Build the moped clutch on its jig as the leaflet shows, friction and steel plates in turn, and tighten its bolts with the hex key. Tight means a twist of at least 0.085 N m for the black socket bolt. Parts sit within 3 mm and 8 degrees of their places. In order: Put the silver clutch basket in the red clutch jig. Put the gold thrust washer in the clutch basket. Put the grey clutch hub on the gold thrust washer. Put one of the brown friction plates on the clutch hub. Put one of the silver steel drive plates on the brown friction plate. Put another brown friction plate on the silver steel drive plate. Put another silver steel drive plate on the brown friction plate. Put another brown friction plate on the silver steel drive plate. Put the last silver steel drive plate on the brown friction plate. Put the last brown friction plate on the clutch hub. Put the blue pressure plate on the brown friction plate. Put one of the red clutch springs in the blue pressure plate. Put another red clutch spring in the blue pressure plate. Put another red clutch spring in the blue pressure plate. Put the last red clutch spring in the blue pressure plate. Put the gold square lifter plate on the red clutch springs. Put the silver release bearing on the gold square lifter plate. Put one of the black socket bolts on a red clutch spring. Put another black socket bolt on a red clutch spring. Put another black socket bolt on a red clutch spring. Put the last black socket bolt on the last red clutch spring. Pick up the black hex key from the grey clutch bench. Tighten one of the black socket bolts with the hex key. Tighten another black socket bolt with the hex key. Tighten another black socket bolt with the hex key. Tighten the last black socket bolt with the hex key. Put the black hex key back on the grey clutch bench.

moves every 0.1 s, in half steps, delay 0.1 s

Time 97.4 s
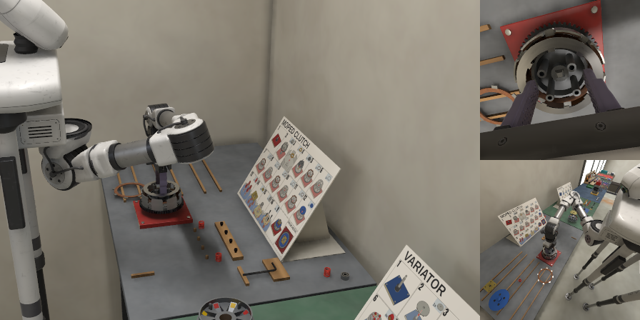C524 R446708660500600500529500404060e477635576

R500510500
R500510500
R500510500
R500510500
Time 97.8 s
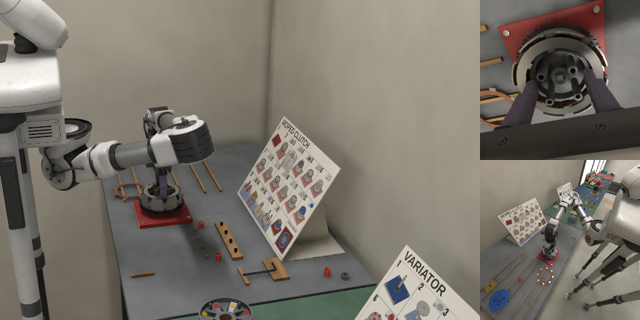C524 R446710660500600500529500404060e478635577

R500508500
R500506500
hold
hold
